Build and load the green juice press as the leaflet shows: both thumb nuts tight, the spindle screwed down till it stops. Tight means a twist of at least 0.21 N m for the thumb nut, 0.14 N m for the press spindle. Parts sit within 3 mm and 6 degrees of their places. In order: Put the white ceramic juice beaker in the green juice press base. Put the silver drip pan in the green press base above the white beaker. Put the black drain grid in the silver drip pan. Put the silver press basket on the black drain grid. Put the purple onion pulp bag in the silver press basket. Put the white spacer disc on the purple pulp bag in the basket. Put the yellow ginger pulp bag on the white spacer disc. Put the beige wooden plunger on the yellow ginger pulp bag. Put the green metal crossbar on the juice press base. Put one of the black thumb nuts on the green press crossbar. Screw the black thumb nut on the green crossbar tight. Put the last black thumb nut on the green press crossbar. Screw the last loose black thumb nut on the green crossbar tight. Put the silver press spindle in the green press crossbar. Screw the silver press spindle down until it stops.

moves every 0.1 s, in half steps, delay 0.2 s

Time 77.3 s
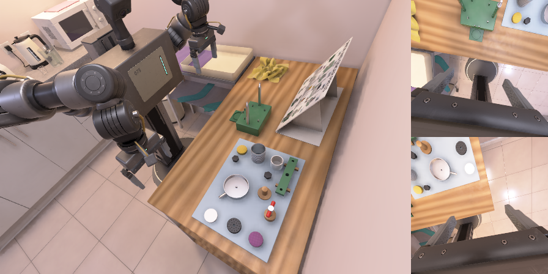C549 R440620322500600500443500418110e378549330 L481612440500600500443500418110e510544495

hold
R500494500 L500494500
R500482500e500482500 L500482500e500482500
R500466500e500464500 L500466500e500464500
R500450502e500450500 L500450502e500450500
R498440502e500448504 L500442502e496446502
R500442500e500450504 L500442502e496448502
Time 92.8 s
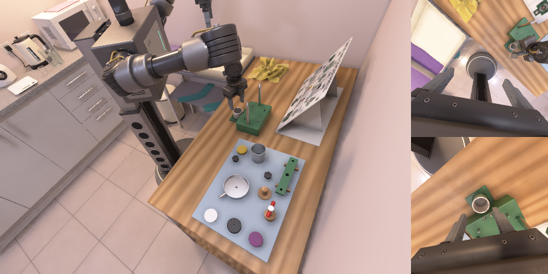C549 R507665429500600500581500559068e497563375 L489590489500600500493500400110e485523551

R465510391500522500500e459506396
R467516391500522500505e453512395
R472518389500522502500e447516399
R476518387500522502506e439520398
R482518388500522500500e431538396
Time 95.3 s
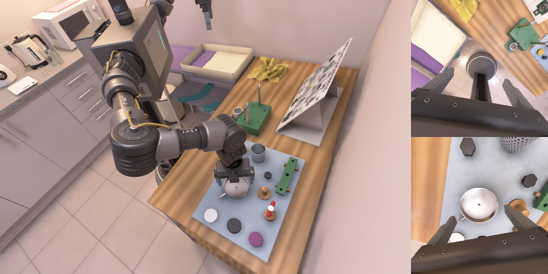C549 R496675333500600500600500498108e446579312 L489590489500600500493500400110e485522551

R500520504500488500500
R499540508502478500500
R497550506500480500500
R500542502
R500530500
R500516500
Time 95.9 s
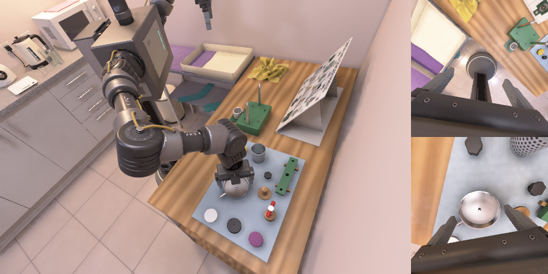C549 R496683334500600500600500509108e448583313 L489590489500600500493500400110e485522551

R500506502
hold
hold
R500498500502500500485
hold
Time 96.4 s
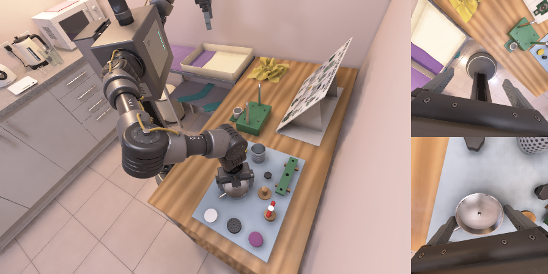C549 R496686334500600500600500509108e449584313 L489590489500600500493500400110e485522551

R500500500500500500500
R500500500
hold
R498500500500500500492
hold
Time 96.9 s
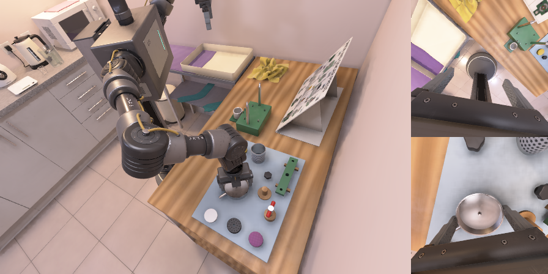C549 R496686334500600500600500509100e449584313 L489590489500600500493500400110e485522551

hold
R500500500
R500496502
R503480508500502500500
R507460517500506500500
R515438539500514500500
R521424562500522500500
R527422579500528500500
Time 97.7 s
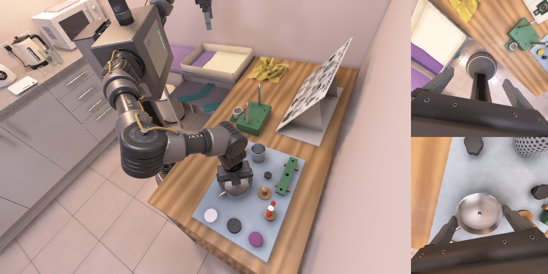C549 R496681336500600500600500506100e449581313 L489590489500600500493500400110e485522551

R531426585500532500500
R532428589500532500500e559456541
R532430591500534502500e560440547
R532430591500534502500e560438553
R532432591500534500500e557432561
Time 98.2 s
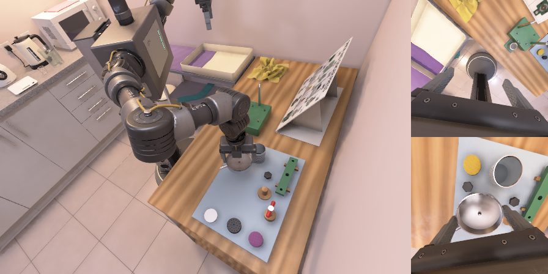C549 R503663355500600500598500481100e461571321 L489590489500600500493500400110e485522551

R532432591500534500500e553438563
R532434591500534500500e550442567
R532434593502534500500e546440572
R532436593500534500500e542438576
R532436593500536500500e539446578
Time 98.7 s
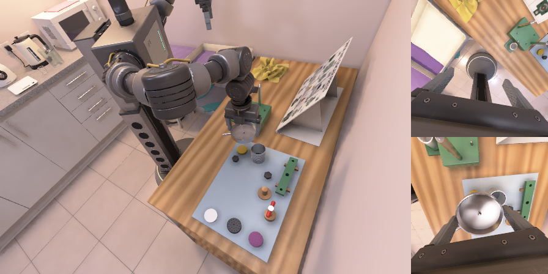C549 R511647378500600500589500454100e474556337 L489590489500600500493500400110e485522551

R532438595500536500500e535448583
R534438595500536500500e529444587
R534442597500534500500e528452591
R535448599500536500500e528468589
R535462599500536498500e535490587
